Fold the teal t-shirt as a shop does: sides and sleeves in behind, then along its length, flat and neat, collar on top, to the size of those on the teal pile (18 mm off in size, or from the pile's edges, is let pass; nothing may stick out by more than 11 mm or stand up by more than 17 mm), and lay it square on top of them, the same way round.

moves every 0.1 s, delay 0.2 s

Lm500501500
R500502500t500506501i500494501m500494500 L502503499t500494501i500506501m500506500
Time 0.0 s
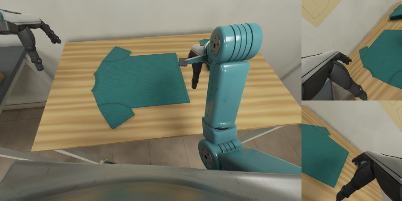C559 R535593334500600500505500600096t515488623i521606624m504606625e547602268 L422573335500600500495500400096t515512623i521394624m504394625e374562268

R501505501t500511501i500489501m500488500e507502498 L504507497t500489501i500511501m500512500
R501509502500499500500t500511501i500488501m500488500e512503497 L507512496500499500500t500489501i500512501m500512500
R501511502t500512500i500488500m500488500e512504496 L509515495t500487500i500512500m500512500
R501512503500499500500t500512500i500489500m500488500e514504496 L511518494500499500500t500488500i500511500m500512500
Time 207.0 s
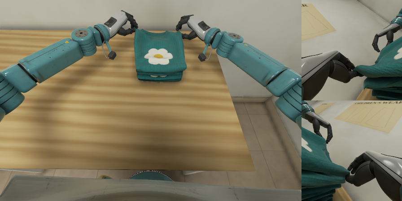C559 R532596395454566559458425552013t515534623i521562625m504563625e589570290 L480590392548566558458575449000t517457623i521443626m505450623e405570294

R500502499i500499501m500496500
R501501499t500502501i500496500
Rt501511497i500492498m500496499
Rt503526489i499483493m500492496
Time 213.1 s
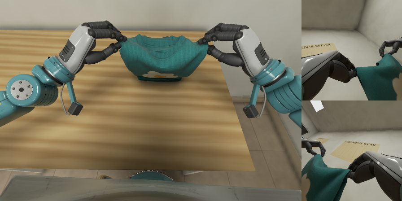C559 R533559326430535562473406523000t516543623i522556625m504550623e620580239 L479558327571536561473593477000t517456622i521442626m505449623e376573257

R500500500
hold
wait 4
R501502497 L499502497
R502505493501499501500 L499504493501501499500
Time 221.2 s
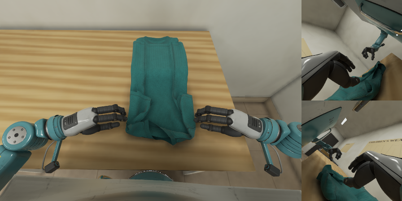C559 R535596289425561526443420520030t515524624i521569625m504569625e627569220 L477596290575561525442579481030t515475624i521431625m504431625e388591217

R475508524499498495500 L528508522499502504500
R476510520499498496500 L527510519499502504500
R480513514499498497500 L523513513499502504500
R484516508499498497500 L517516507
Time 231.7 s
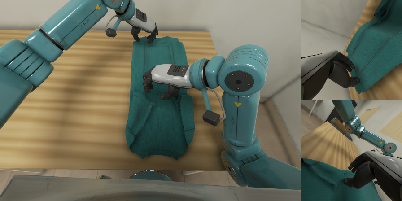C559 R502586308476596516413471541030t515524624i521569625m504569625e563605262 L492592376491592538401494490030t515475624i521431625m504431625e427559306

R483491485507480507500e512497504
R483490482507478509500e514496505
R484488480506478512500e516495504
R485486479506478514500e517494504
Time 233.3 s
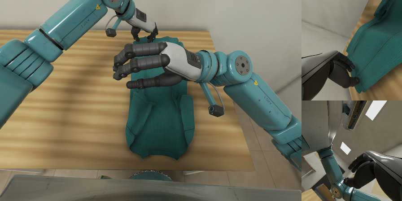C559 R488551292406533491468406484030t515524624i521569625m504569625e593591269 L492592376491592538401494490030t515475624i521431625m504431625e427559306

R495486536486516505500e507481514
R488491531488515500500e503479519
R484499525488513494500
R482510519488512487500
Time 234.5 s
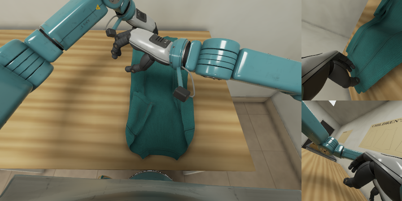C559 R482569319437576518437437544030t515524624i521569625m504569625e598562288 L492592376491592538401494491030t515475624i521431625m504431625e427559306

R519531488495497476500e500480506
R520526488495496479500e500482505
R519521489496496482500e500485504
R517516490497497485500
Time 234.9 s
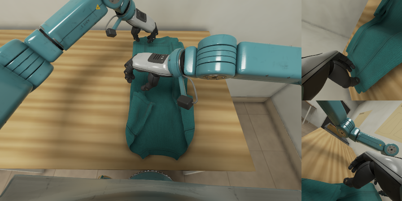C559 R490585314469594510417468545030t515524624i521569625m504569625e598553291 L492592376491592538401494491030t515475624i521431625m504431625e427559306

R513511492498497488500
R509508495498498492500
R505504497498499495500
R502501499
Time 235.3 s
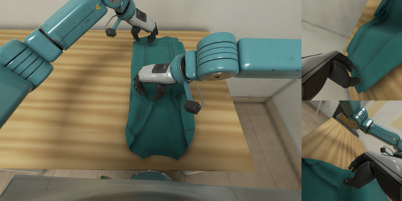C559 R497591309487599506410486542030t515524624i521569625m504569625e598547292 L492591376491592538401494491030t515475624i521431625m504431625e427559306

hold
hold
R500504500 L500501500
R500508500 L500502500
R500511501 L500503500
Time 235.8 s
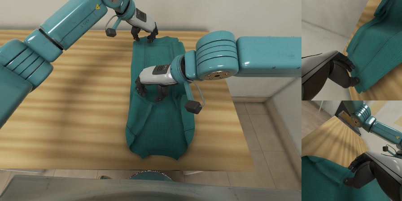C559 R499592309491600504410490542030t515524624i521569625m504569625e598546293 L492592376491592538401494490030t515475624i521431625m504431625e427559306

R499513501 L501503500
R499516500 L501504500
R499518500 L500504500
R499519500 L500504500
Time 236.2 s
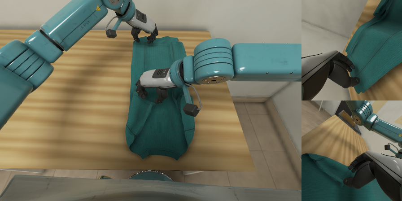C559 R499596309491600504410490542030t515524624i521569625m504569625e598549292 L492593376491592538401494490030t515475624i521431625m504431625e427559306

R499519500 L500505500
R499519500501500500500 L501505499
R499518500 L501504499
R500516501 L501504500
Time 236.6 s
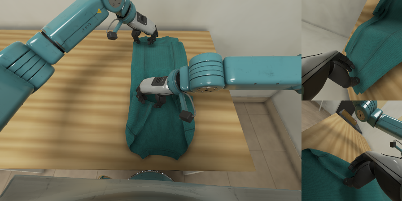C559 R498604309491600504410490542030t515524624i521569625m504569625e597554292 L492594376491592538401494490030t515475624i521431625m504431625e427560305

R500515501 L500504500
R499512500 L500503500
R499509500 L500502500
hold
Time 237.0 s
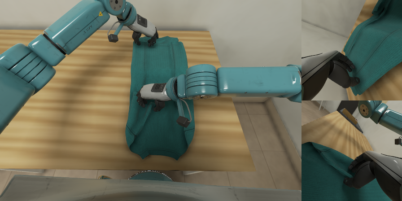C559 R498611309491600505410490542030t515524624i521569625m504569625e597559290 L492596376491592538401494490030t515475624i521431625m504431625e427561305

hold
R500500499
hold
hold
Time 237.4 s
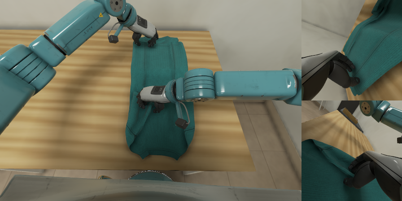C559 R498614309491600505410490542030t515524624i521569625m504569625e596561290 L492597376491592538401494490030t515475624i521431625m504431625e427562305

L500501500
hold
L500502500
L500502500
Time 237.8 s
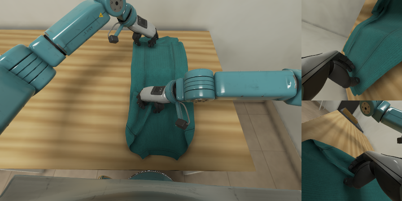C559 R498614309491600505410490542030t515524624i521569625m504569625e596561290 L492597376491592538401494490030t515475624i521431625m504431625e427562305

L500502500
hold
L500502500
L500502500
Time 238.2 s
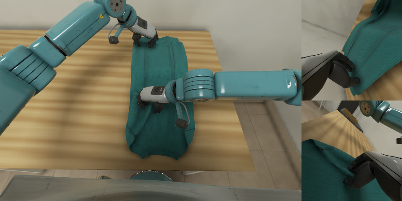C559 R498614309491600505410490542030t515524624i521569625m504569625e596561290 L492598376491592538401494490030t515475624i521431625m504431625e427562305

L500502500
L500502500
hold
L500502500
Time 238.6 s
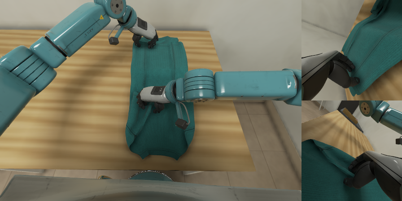C559 R498614309491600505410490542030t515524624i521569625m504569625e596561290 L492598376491592538401494490030t515475624i521431625m504431625e427562305

hold
L500503500
hold
L500500500
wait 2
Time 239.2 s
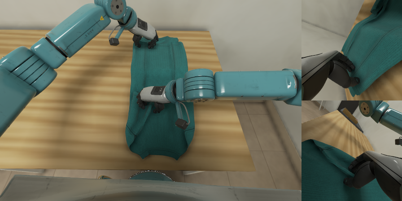C559 R498614309491600505410490542030t515524624i521569625m504569625e596561290 L492599376491592539401494490029t515475624i521431625m504431625e427563305

hold
Li501499500
hold
Rt500502500i500498500m500498500 Lt500498500i501500500m500502500
Rt500506499i500497499 L499500500t501494499i500502500
Rt501512498i500493499m500496499 Lt501486497i499507499m500504499
Rt502521494i500487497m500493498 L500499500t503475492i499515496m500508497
Rt503528489i499482494m500490496 L500499500t504467486i499522492m500512496
Rt503528487i499481493m500489496 Lt504472486i499520492m500511496
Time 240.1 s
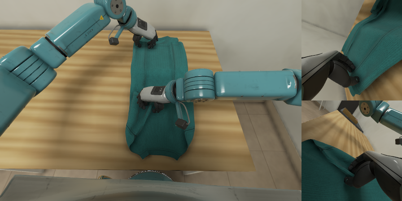C559 R498614309491600505410490542025t515527624i521567625m504568625e596561290 L492599376491592538401494490026t515472624i521432625m504432625e427562305

Rt502520490m500491497 L500499500t502480489m500508497
Rt503519491 Lt502482491
Rt503521490i500483493m501494498 Lt503481490i500517493m501505499
Ri500482493m501493498 Li501518493
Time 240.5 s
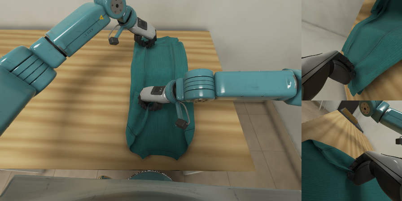C559 R498614309491600505410490542000t516544620i520558623m504558622e596561290 L492598376491592538401494490000t516454619i520442623m504443621e427562305

Rt503521489i499481492 Lt504480489i501520492m501506498
Rt502523488i498479491m500492497 Lt503478488i500521491m500506498
Rt503524487i498478490m500493497 Lt502477488i497521491m500507498
Rt504526486i501476490m500492497 Lt502476486i495521490m500507497
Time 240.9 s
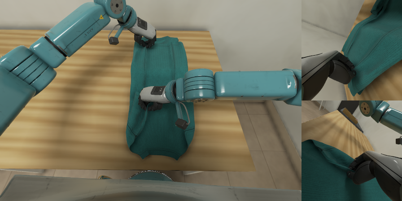C559 R498614309491600505410490542000t517545620i521559624m504555622e596561290 L492598376491592538401494490000t518453619i523442624m505445622e427562305

Rt504526485i501476489 Lt502476486i494522490m500508497
Rt503526485i495476489m501493497 Lt503475485i495523489
Rt504527484i496476488m501492497 Lt504475486i498525489
Ri498475488 Li498525488m501508496
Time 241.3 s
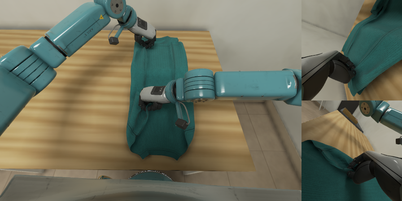C559 R498614309491600505410490542000t517546620i523558625m504553622e596561290 L492598376491592538401494490000t516452619i521442624m504446622e427562305

Li497526488
Lt503475485m501509496
Rt503528484i497475488
Li498527487
Lt504474485
R500498500i498474487m501491496 L500499500
R500497500t504529483i498473487 L500497500
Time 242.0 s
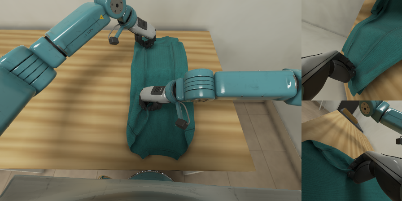C559 R498614309491600505410490542000t516547621i521558625m504553623e596561290 L492598376491592538401494490000t517451620i521442625m505447623e427562305

R500496500 L500496500t504473484i498528486m500509495
R500496500 L500497500
R500496500m500490495 L500497500
R500496500i497473486 L500496500m500510495
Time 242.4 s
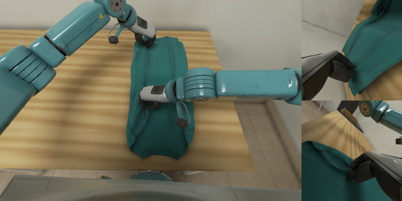C559 R498613309491600505410490542000t517547621i522558626m505553623e596560290 L492597376491592538401494490000t517451620i521441626m505447623e427562305

R500496500t504530482 L500496500
R500496500 L500497500
R500497500 L500498500
Ri497472486
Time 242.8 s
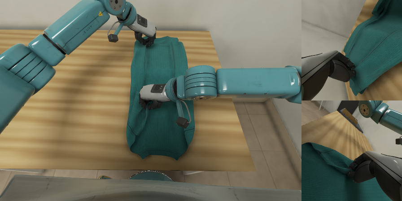C559 R498611309491600505410490542000t516547621i522558626m504552623e596559290 L492596376491592538401494491000t517451621i523441626m505448623e427561305

Lt504472483
hold
hold
hold
Li496529486
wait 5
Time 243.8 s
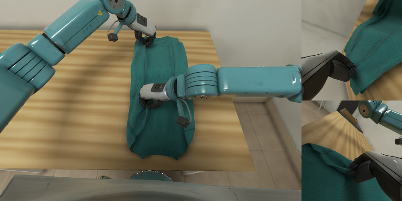C559 R498610309491600505410490542000t517546621i522558626m504552623e596559291 L492595376491592538401494491000t517450621i523441626m504448623e427561305

hold
hold
hold
hold
hold
Lm500510495
hold
hold
Li496530485
Lt504473483
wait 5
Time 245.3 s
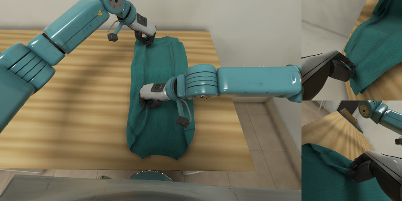C559 R498610309491600505410490542000t517546621i522558626m504552623e596559291 L492595376491592538401494491000t516449620i522441626m502450623e427561305

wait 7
R500496499 L500498501
R501493499499501500500 L500496501
R502490498499502500500 L501494500
R502489497499502500500 L501494500
R502487497498502500500 L501493500
R503487496498502500500 L501493501
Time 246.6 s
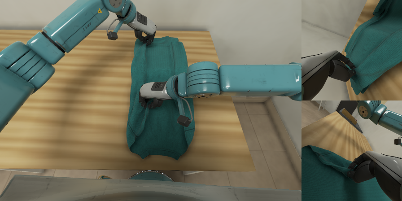C559 R498608308491600504410490543000t517546621i522558626m504552623e597558291 L492594376491592538401494491000t516449620i522441626m502450623e427560306

R504487496498502500500 L502493501
R505487495498502500500 L503493500
R506488495498503500500 L503494500
R507490494497503500500 L503495501
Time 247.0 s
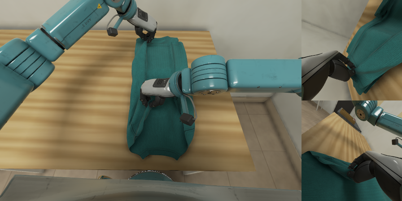C559 R499603307491600502411491545000t517546621i522558626m504552623e598555291 L493591376491592538401494491000t516449620i522441626m502450623e428558306

R508493494497503500500 L504496501
R509496493497503500500m501490495 L505497500
R510499493497504499500 L506499500
R512501493496505499500 L507501500
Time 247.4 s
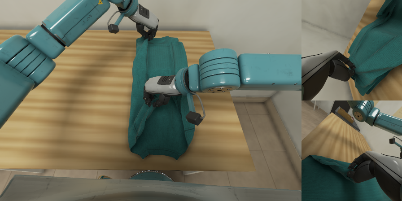C559 R502598304491600498414493550000t517546621i522558626m504552623e601553290 L494589377491592538401494491000t516448620i522441626m502449623e429557307

R514503492495506499500 L508503500
R516505492495506499500 L509503500
R516506493495506499500e513498490 L509504500
R515506493495506499500 L507504500
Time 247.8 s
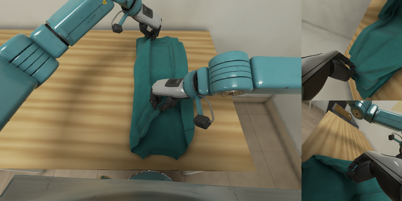C559 R507598301492599493417497556000t517547621i522558626m503550623e605552287 L497589376491592538401494490000t516448620i522441626m502449623e431557307

R513507495495505499500 L505505500
R511508496496504499500 L504505499
R509509498497504499500 L504505499
R508510498497504499500 L503505500
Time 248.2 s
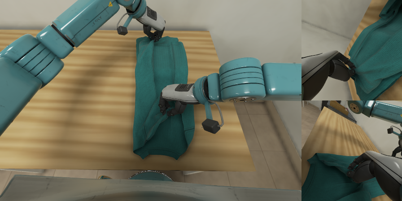C559 R513600298492599487422502562000t517547621i522558626m503550623e610552282 L500590377491592538401494491000t516448620i522441626m502449623e434557307

R507511498498504499500 L502506500
R506510499498503499500 L502506500
R505510499498503499500 L502505500
R504509499 L501505500
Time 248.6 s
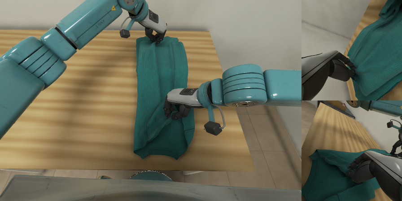C559 R517605296492598483426506567000t517547621i522558626m503550623e612554279 L502593376491592538401494491000t516448620i522441626m502449623e435558307

R504508500499502500500 L500505500
R503506500499502500500 L500504500
R501504500
hold
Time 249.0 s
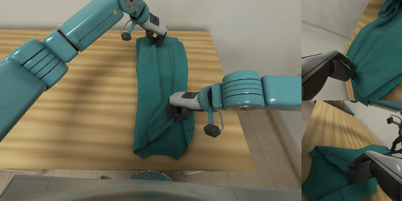C559 R519609296492598481429508570000t517547621i522558626m503550623e613556278 L502595376491592538401494491000t516448620i522441626m502449623e435559307

hold
hold
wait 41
R500497500 L500498500
R500494500 L500495500
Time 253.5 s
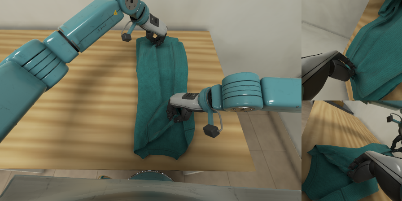C559 R520610296492598481429508570000t517547621i522558626m503550623e613556277 L502596376491592538401494491000t516448620i522441626m502449623e435559307

R499492500 L499493500
R499491499 L498493500
R498491500 L498494500
R498493501 L498495500
